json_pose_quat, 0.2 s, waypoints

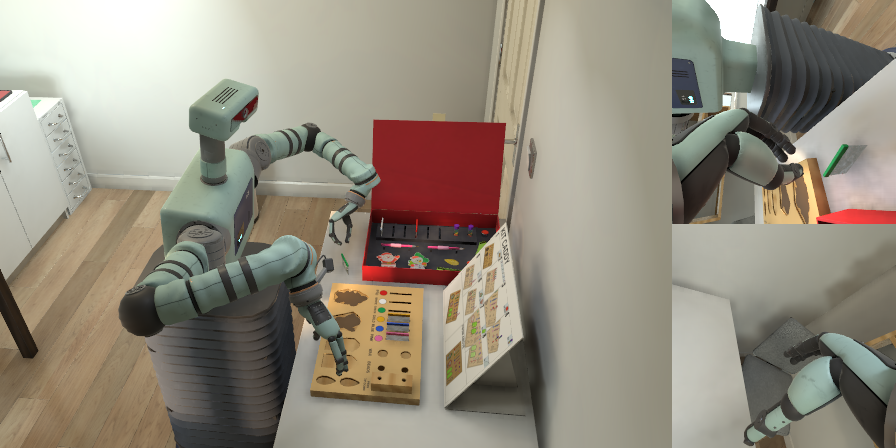R 400 -472 350, 0 0 -100, 64 -77 0, 81, tips 13 -10 103, 18 89 104, 3 90 105. L 333 188 108, 18 -47 -86, 88 46 -7, 12, tips 13 -27 104, 18 -52 105, 3 -52 106. Base. Camera 562 -1288 1266, -13 80 -59, 99 14 -4
{"right": {"position": [0.400, -0.472, 0.350], "rotation": [0.001, -0.941, -0.339, 0.000], "gripper": 0.081, "thumb": [0.013, -0.010, 0.103], "index": [0.018, 0.089, 0.104], "middle": [0.003, 0.090, 0.105]}, "left": {"position": [0.333, 0.188, 0.108], "rotation": [0.206, 0.492, 0.830, -0.162], "gripper": 0.012, "thumb": [0.013, -0.027, 0.104], "index": [0.018, -0.052, 0.105], "middle": [0.003, -0.052, 0.106]}, "base": [0.000, 0.000, 0.000]}

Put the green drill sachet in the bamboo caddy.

{"right": {"position": [0.400, -0.472, 0.349]}, "left": {"position": [0.335, 0.185, 0.106], "rotation": [0.148, 0.514, 0.838, -0.113], "middle": [0.003, -0.053, 0.106]}}
